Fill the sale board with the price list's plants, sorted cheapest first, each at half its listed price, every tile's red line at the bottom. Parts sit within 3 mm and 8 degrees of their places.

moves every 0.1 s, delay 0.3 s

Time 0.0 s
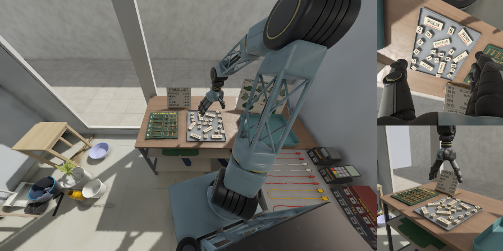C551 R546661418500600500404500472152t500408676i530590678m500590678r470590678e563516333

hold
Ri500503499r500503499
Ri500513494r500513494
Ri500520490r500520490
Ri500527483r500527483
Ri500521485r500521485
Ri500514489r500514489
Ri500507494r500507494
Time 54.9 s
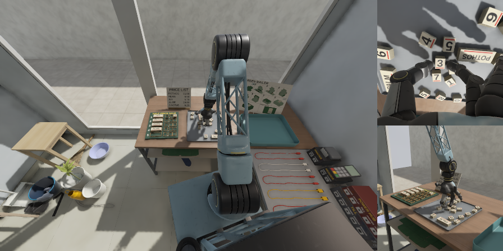C551 R539716431499600503487497599032t500471676i530624657m500527678r470624657e538546371

Rt500502500i500498502m500497500r500498502
Rt500501500i500501499m500500501r500501499
Rt500504500m500496500
Rt500501500m500498500
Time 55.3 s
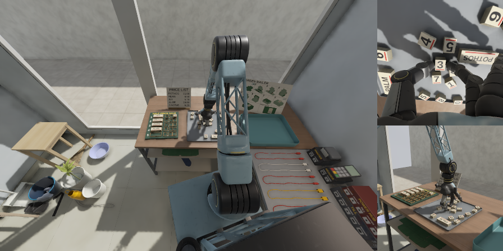C551 R539717431499600503487497599028t500473676i530623658m500525678r470624658e538547372

Rt500502500i500501499m500496499r500500499
Ri500503497m500498499r500503497
Rt500502500i500501499m500496499r500501499
Rt500502499i500499500r500501499
Ri500499501
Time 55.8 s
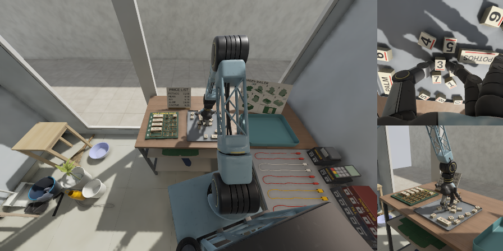C551 R539717431499600503487497599024t500475676i530622660m500522678r470620661e538547372

Rr500500499
Ri500501499r500501499
hold
R500499500
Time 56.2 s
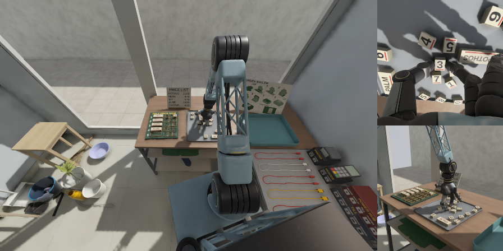C551 R539717431499600503487497599023t500475676i530618663m500522678r470618663e538547372

R500494500i500498501
R500488500
R498482500500501500500i500497502
R494478500500504500500
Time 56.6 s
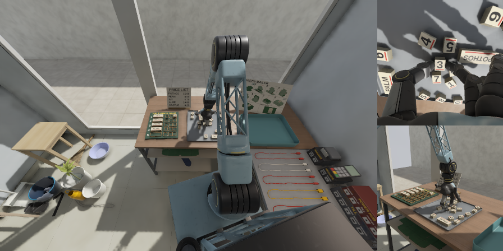C551 R539716431499600503487497599023t500475675i530619662m500522678r470615665e538546371

R481480502500510500500
R467485504500517500500
R455493506500523499500
R449498506500527499500
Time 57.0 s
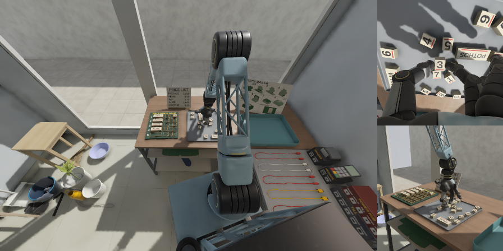C551 R537708431499600503492497600023t500475675i530616664m500522678r470615665e535541367

R447500505500528500500
R446500506500528500500e446511492
R446500506500529500500
R443500506501530500500
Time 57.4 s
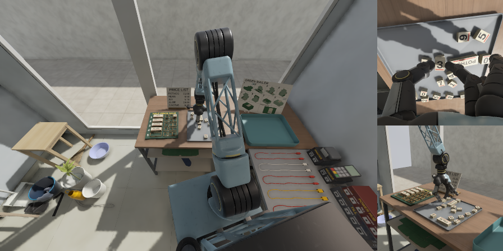C551 R518706434501600503528497596023t500475675i530615664m500522678r470615665e514543364

R442500506501531500500
R439500507500532500500
R436500508500533500500
R436501508500534500500
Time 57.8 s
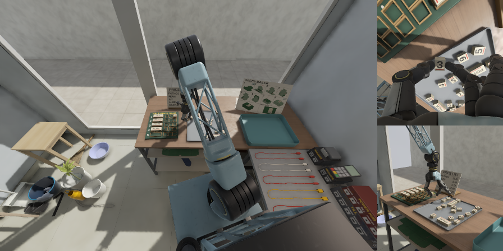C551 R493705436502600503567497574023t500475675i530615664m500522678r470615665e491549359

R438501506501533500500
R448504506501528500500
R460507505500521500500
R478510503500513501500
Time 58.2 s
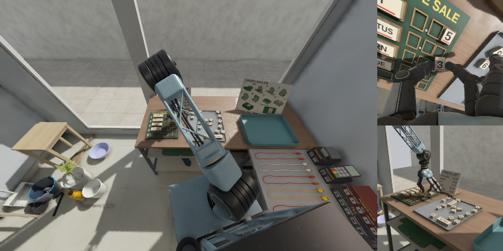C551 R466706440504600500595497531023t500475675i530615664m500522678r470615665e469560353

R491510501501506501500
R499508500
R500506500
hold
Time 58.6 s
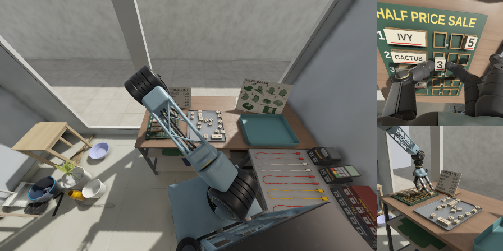C551 R451709441504600500600496504023t500475675i530615664m500522678r470615665e462569352

R501501500
hold
hold
hold
